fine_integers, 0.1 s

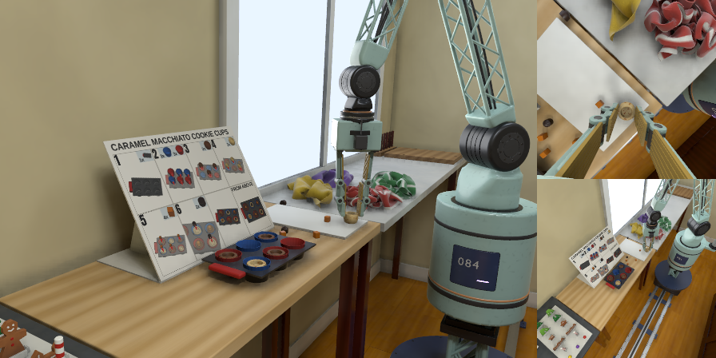R 343 -306 53, 0 0 -100, -58 82 0, 38. Base. Camera 1518 131 397, -84 -50 -21, -52 85 2
34322,-30590,5298,9545,-29922,-44,3768,0,0,0

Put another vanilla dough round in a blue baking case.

34324,-30592,6361,9543,-29919,-38,3392,19,1,0
